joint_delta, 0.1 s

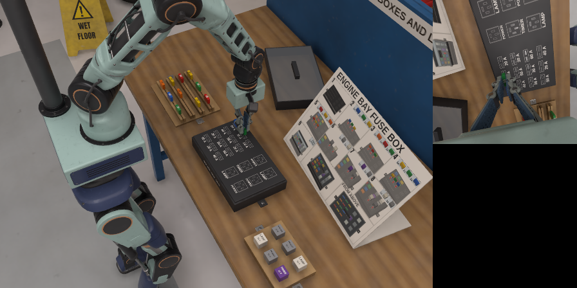R joints 42 34 36 124 -37 33 -70, 417 -79 92, 0 0 -100, -100 -1 0, 8. Torso joints 431. Base. Camera -72 -873 1156, 28 56 -78, 89 -45 -1

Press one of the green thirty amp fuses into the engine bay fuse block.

R492507490501491491508492 B500500500
